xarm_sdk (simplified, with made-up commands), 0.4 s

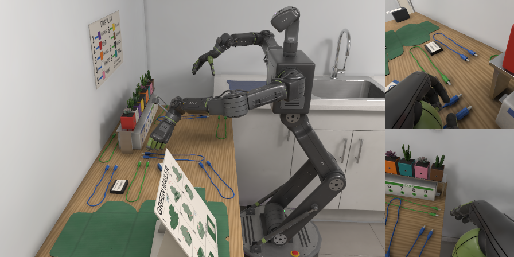R 430 -299 199, 12 41 -91, 96 -27 0, 96, tips 15 -12 123, 21 106 124, 4 106 125, -13 107 122, -28 104 102. L 639 320 35, 40 -11 -91, -27 -96 0, 9, tips 17 -30 106, 18 -64 107, 6 -43 74, -10 -40 66, -22 -39 59. Base. Camera 376 1712 764, 5 -91 -41, -100 -6 -1
right.set_servo_cartesian([429.7, -299.2, 198.9, 179.9, -25.1, 74.4])
right.set_gripper_position(850)
right.move_thumb(14.9, -12.1, 123.0)
right.move_index(21.1, 105.7, 124.2)
right.move_middle(3.9, 106.3, 125.3)
right.move_ring(-12.5, 106.7, 121.6)
right.move_little(-28.1, 104.4, 102.2)
left.set_servo_cartesian([639.0, 320.4, 34.7, 179.9, -24.8, -15.5])
left.set_gripper_position(77)
left.move_thumb(17.2, -29.9, 106.0)
left.move_index(17.9, -63.9, 107.2)
left.move_middle(6.3, -43.4, 74.4)
left.move_ring(-10.0, -40.3, 65.8)
left.move_little(-21.5, -39.2, 59.5)
base.move(0.0, 0.0, 0.0)

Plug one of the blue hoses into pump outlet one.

right.set_servo_cartesian([430.2, -299.2, 198.4, 180.0, -25.1, 74.4])
right.move_thumb(14.9, -12.0, 123.1)
right.move_index(21.1, 105.6, 124.2)
left.set_servo_cartesian([628.3, 315.9, 9.7, 179.9, -24.8, -16.2])
left.set_gripper_position(81)
left.move_thumb(17.3, -29.8, 105.8)
left.move_index(17.8, -64.1, 107.3)
left.move_middle(6.2, -43.4, 74.6)
left.move_ring(-10.0, -40.4, 66.1)
left.move_little(-20.9, -39.0, 59.1)
base.move(0.1, -0.1, 0.0)
